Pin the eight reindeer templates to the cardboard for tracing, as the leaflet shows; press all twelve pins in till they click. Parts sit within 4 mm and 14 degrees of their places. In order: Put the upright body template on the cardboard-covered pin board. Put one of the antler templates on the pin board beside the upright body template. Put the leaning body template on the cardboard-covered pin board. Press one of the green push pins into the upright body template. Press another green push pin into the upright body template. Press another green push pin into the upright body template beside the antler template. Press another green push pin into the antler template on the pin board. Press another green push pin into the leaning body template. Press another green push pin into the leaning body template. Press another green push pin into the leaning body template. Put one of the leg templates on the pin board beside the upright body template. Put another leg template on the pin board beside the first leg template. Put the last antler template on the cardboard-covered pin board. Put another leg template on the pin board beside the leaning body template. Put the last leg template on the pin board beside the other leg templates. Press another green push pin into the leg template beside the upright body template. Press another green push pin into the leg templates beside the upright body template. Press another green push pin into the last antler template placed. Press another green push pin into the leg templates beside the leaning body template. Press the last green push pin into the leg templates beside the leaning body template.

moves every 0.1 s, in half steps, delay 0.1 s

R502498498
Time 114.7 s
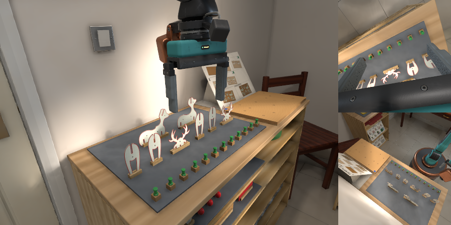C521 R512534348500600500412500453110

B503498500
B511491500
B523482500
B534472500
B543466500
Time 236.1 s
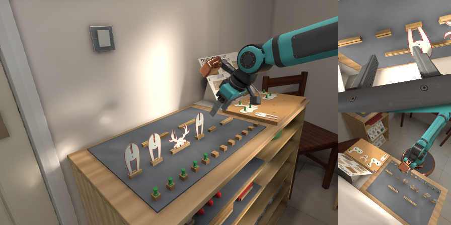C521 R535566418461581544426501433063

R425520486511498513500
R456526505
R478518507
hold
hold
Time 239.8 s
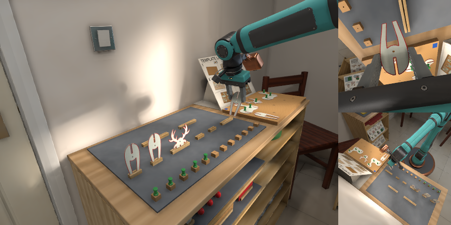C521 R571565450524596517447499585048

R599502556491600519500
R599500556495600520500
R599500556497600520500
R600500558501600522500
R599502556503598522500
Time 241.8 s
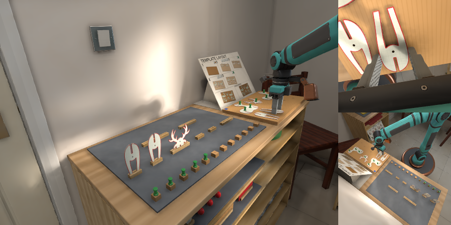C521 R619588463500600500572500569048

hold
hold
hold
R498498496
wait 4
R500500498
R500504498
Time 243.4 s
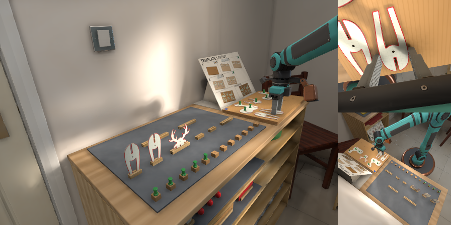C521 R619589463500600500572500569048

hold
hold
R496486494500498498500
R489464491500492498500
R465450476498474494500
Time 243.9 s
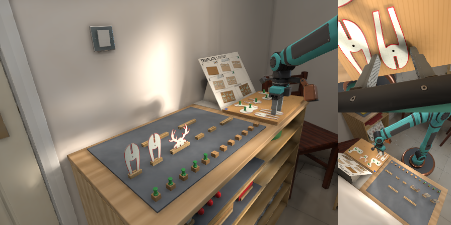C521 R619588462500600499572500570054

R431452456493446490500
R400466438491420484500
R384476427489406483500
R379478425493402480500
R379478423495402480500
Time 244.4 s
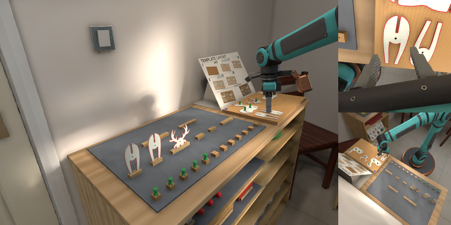C521 R603581453510599497535500593054

R379480425499404478500
R379480425501404478500
R379478425503404480500
R379478425505404482500
R379478423509402481500
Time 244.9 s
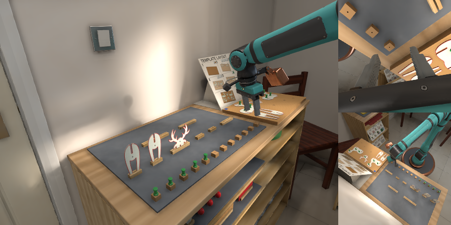C521 R576576436525596510462500592054

R379480423513402483500
R377480423515402485500
R377480423517402489500
R377478423518400491500
R377480423520400493500
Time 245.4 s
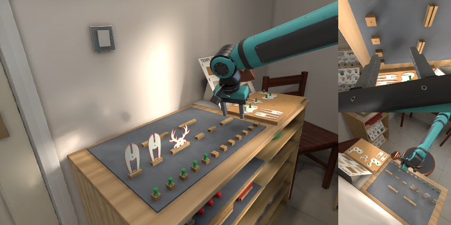C521 R554573423522591534415501553054

R377478423520400497500
R377480425522400501500
R377478423520400505500
R377478423520400507500
R375480425521400509500
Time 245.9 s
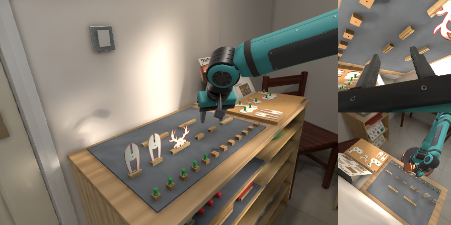C521 R527569406489584554402501479054

R376486431519402513500
R389500450515418513500
R415520479509444512500
R444528501
R471522510
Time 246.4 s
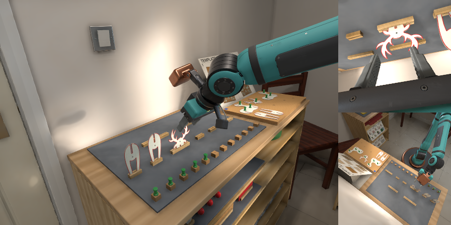C521 R506570397458577548426501433054

R488510507500496504500
hold
hold
hold
hold
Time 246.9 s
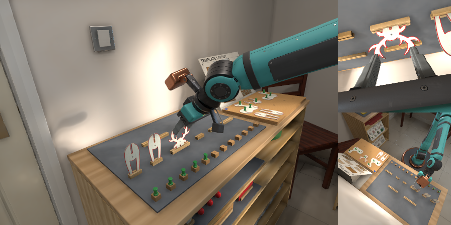C521 R505571398456576547427500432054

hold
R504498500
hold
R504498500
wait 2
R502498500500500500540
R502498498500500500540
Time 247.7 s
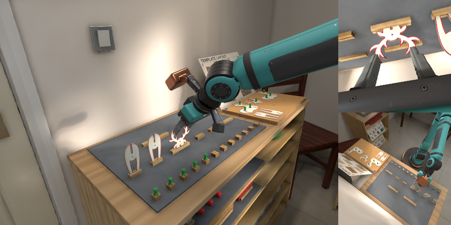C521 R505571398456576547427500432064

R502498498500500500540
R502498498500500500524
hold
hold
R498502502
R492512508
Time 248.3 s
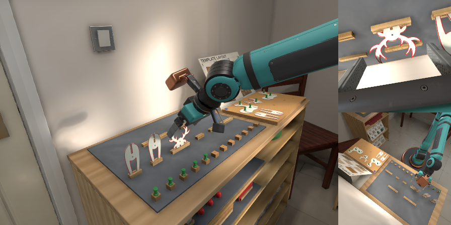C521 R505571398456577547427500432110

R487524515
R483530519
R485526515
R492516508
hold
